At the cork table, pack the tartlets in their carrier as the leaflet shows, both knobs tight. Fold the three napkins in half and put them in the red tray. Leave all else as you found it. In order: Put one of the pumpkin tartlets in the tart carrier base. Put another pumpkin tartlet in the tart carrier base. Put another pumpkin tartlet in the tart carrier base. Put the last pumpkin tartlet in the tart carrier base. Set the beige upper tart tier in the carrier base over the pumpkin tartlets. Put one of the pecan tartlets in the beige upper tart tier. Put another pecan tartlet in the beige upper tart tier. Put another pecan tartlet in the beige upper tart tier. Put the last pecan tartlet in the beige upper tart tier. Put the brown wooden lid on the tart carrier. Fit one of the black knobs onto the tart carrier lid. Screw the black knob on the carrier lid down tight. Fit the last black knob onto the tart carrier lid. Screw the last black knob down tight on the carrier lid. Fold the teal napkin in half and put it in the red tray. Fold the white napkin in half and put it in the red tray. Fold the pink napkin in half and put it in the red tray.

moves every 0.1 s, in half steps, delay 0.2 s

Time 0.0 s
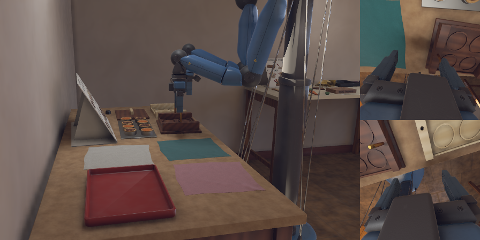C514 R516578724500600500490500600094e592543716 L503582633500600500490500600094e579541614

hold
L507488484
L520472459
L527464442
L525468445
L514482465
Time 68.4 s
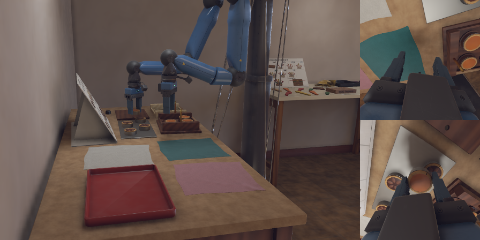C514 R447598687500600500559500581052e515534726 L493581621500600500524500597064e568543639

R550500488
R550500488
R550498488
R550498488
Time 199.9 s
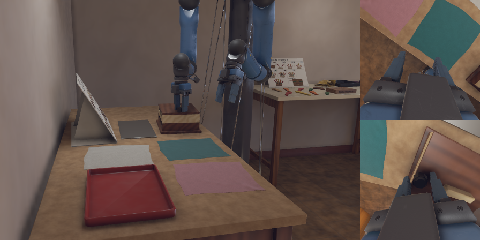C514 R506587650500600499426501567044e515543728 L550564590476590463438515577064e604543673

R499500501500392503500
R500500500501396501500
R501498499500430500500
R500500500500472500500
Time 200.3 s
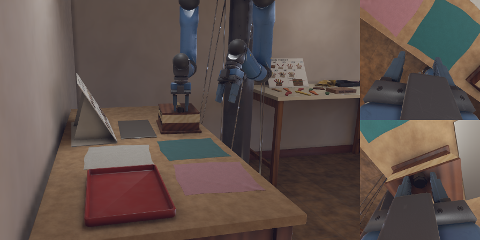C514 R506587650500600499400500492044e515543728 L550564590476590463438515577064e604543673

hold
hold
hold
R500498500500500500493
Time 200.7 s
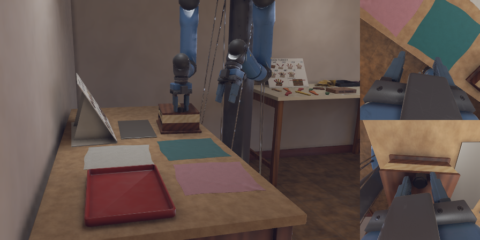C514 R506587650500600500408500461044e515543728 L550564590476590463438515577064e604543673

hold
hold
hold
R501500501500500500493
hold
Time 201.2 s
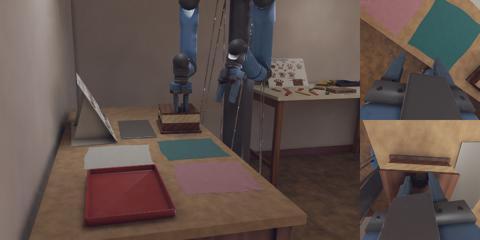C514 R506587650500600500408500461037e515543728 L550564590476590463438515577064e604543673

R500500500500500500493
hold
hold
hold
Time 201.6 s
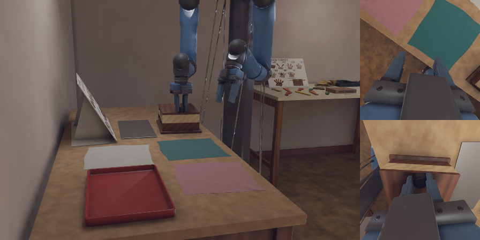C514 R506587650500600500408500461028e515543728 L550564590476590463438515577064e604543673

R500500500500500500493
R500500500500500500504
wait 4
R500500500500512500500
R500500500500544500500
R500500500500568500500
R500500500500578500500
R500500500499578499500
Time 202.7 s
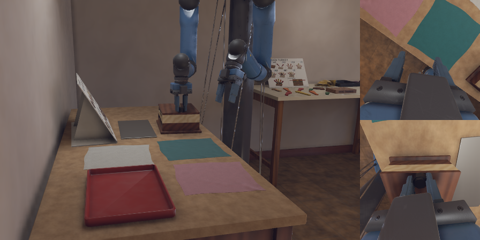C514 R506587650500600500403500475028e515543728 L550564590476590463438515577064e604543673

R500500500499578499500
R500500500500578500500
R500500500500578500500
R500500500499580499500
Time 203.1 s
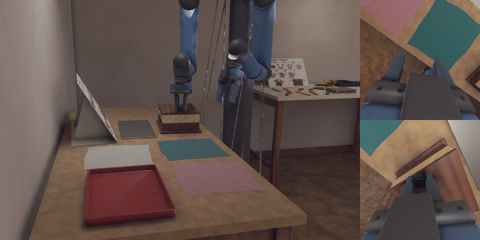C514 R506587650500600499406500533028e515543728 L550564590476590463438515577064e604543673

R500500500499580499500
R500500500499578499500
R500500500499578499500
R500500500499578499500
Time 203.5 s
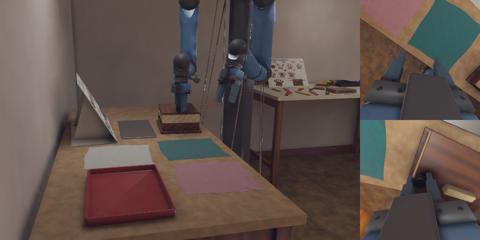C514 R506587650500600499441500581028e515543728 L550564590476590463438515577064e604543673

R500500500499578499500
R500500500499578499500
R500500500499580499500
R500500500499580499500
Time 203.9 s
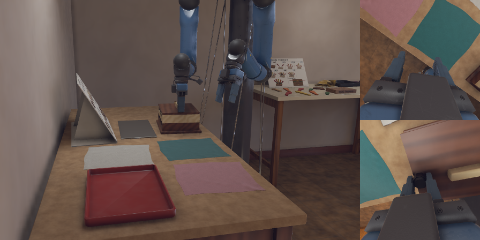C514 R506587650499600499496501600028e515543728 L550564590476590463438515577064e604543673

R500500500499578499500
R500500500499578499500
R500500500499580499500
R500500500500578500500
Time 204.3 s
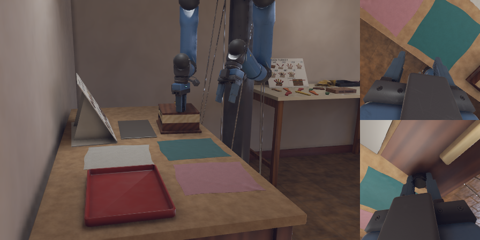C514 R506587650499600499553501585028e515543728 L550564590476590463438515577064e604543673

R500500500500566500500
R500500500500536500500
hold
hold
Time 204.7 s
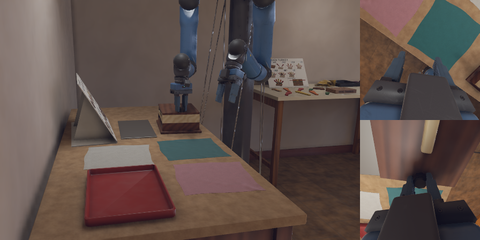C514 R506587650499600499590501543028e515543728 L550564590476590463438515577064e604543673

R500500500500500500516
hold
hold
hold
hold
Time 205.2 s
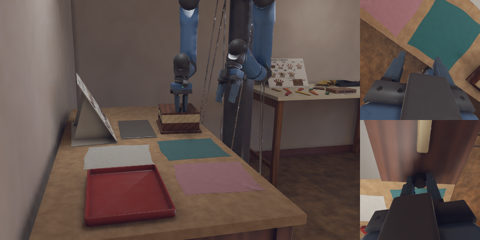C514 R506587650499600500592501539030e515543728 L550564590476590463438515577064e604543673

hold
R500498500500484500500
R500500500500442500500
R500500500500406500500
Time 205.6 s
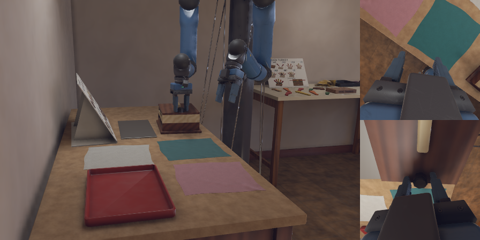C514 R506587650499600499592501540044e515543728 L550564590476590463438515577064e604543673

R501500501500394500500
R500498500499392501500
R500500500499392501500
R500500500501394501500
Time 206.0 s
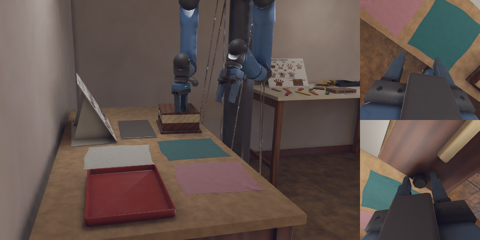C514 R506587650500600499545501589044e515543728 L550564590476590463438515577064e604543673

R500500500501394501500
R500498500500392500500
R500500500500392500500
R500500500500392500500
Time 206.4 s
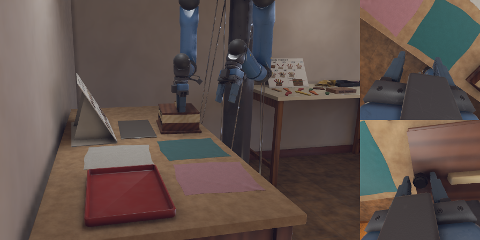C514 R506587650500600499466501594044e515543728 L550564590476590463438515577064e604543673

R500500500500392500500
R500498500499394501500
R500498500500392503500
R501500501501392501500
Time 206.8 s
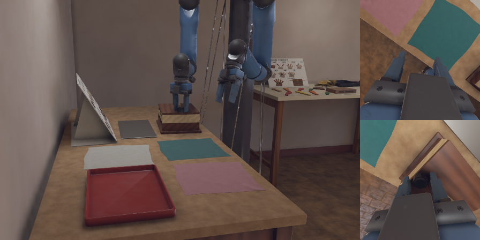C514 R506587650501600499408501540044e515543728 L550564590476590463438515577064e604543673

R501500501500398500500
R500500500500434500500
hold
R500500500500496500500
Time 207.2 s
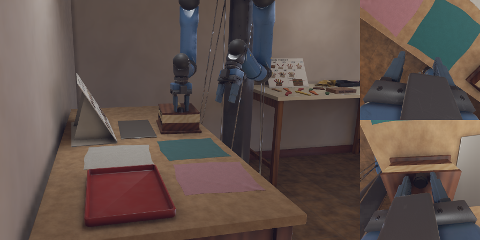C514 R506587650501600499406500465044e515543728 L550564590476590463438515577064e604543673

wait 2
R499498501500500500493
hold
R500500500
R500500500500502500493
